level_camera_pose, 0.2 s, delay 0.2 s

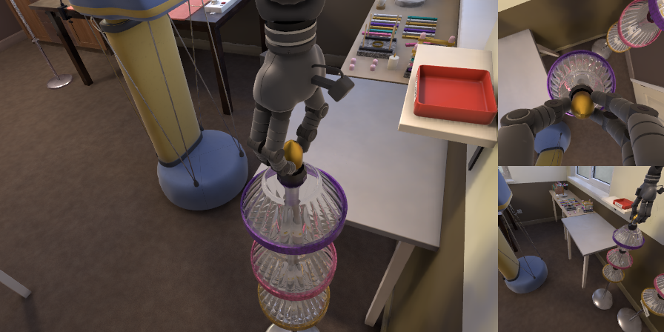R 33 358 376, 0 100 0, -72 0 -69, 27, tips 0 -26 176, 15 25 178, -15 24 178. Base. Camera 1500, -7 71 70, 99 10 0
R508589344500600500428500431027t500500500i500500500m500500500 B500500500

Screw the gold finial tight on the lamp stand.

R508589344500600500405500470012t500508498i500493498m500493498
